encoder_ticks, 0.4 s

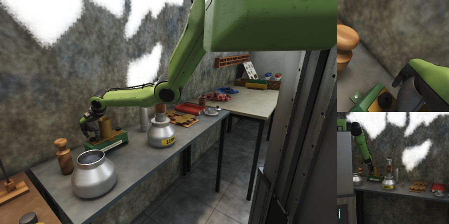R joints 21 19 62 -51 18, 584 -374 102, -4 -10 -99, 93 -38 0, 33, tips 15 13 124, 15 80 125, 6 44 74, -10 40 66. Torso joints 917. Base. Camera 170 320 480, 8 -94 -34, -100 -7 -2
2291,2259,2756,1472,2257,33,15,13,124,15,80,125,6,44,74,-10,40,66,917,0,0,2048

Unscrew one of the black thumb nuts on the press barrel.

2341,2259,2670,1510,2240,24,15,13,124,15,80,125,6,43,74,-10,40,66,917,0,0,2048
